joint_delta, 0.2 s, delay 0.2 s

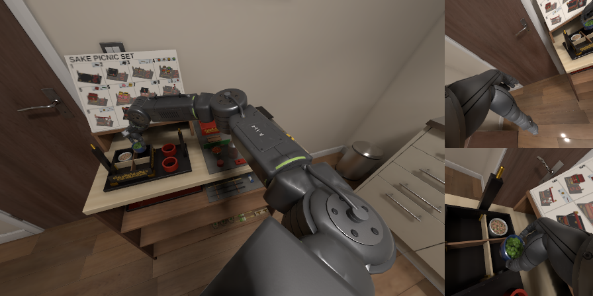R joints 95 24 -104 63 86 -46 24, 696 -110 920, 0 1 -100, 94 35 0, 31, tips 12 10 104, 12 69 105, 5 38 53, -8 35 47, -18 35 43. L joints 8 116 20 115 107 -71 33, 429 343 1162, 0 0 -100, -100 0 0, 81, tips 13 10 103, 18 -89 104, 3 -90 105, -11 -90 102, -24 -88 86. Torso joints 655. Base. Head -42 43. Camera 115 -55 1331, 54 -50 -68, -67 -74 0

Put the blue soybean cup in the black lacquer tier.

R493500488496505517499485t501516498i501485498m500500500r500499501l500500500 L500500500499501500500500 B500500500 E500500
